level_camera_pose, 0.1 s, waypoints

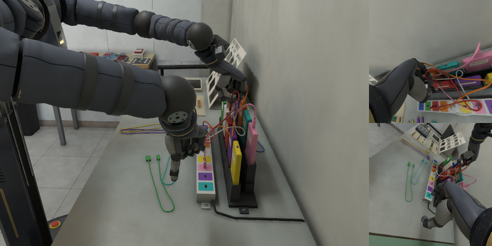R -10 352 513, 0 100 0, 21 0 98, 44, tips 15 6 120, 15 87 121, 6 44 74, -10 40 66, -22 39 59. L 144 319 798, -1 100 -3, -96 -2 -29, 0, tips 18 -38 106, 19 -53 109, 7 -45 63, -10 -43 56, -22 -42 51. Base. Camera 1265, 0 44 90, 100 -1 0
R498588378500600500521500598044t500500500i500500500m500500500r500500500l500500500 L536580450499600497404498471000t500500500i500500500m500500500r500500500l500500500 B500500500

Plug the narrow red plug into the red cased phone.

R498588379499600501521499598044i500499499l501501499 L536582450499600497404498471000t504476483i506524480r500501501l501500500
